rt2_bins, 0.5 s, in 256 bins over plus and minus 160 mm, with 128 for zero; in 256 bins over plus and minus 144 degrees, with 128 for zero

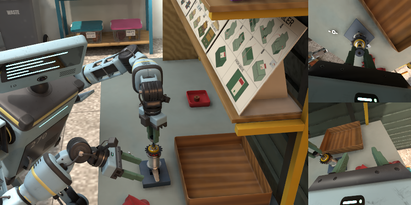R 635 -119 229, 70 51 -50, 59 -81 -1, 70. L 575 94 192, 1 0 -100, 92 -40 1, 24. Base. Camera 1126 -899 1062, -41 74 -53, 88 47 -1

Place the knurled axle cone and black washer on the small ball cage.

0 128 128 128 128 128 128 92 128 128 119 128 128 128 212 128 128 128
